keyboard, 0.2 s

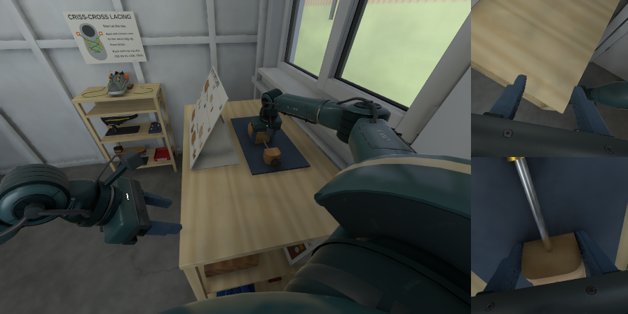R 118 444 670, -5 96 26, -98 0 -19, 69. L -140 341 222, 54 77 35, 51 3 -86, 60. Base. Head -39 39. Camera 1230, 0 63 78, 100 0 0

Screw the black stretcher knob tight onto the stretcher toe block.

R> f1 w1 z23
